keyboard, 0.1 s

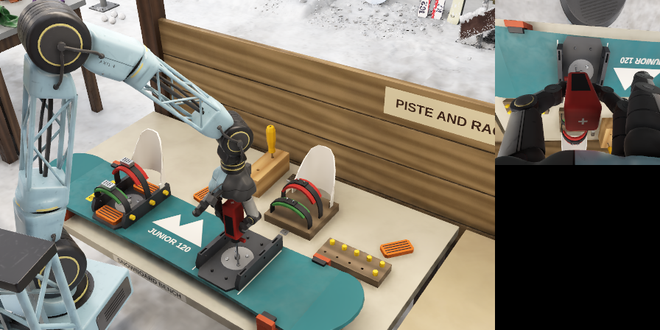R -95 1020 1184, -5 100 2, -79 -5 61, 34, tips 0 -28 174, 30 106 172, 0 30 178, -30 95 176. Base. Camera 1239, -4 58 81, 100 6 0

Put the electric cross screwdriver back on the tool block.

> s1 x15
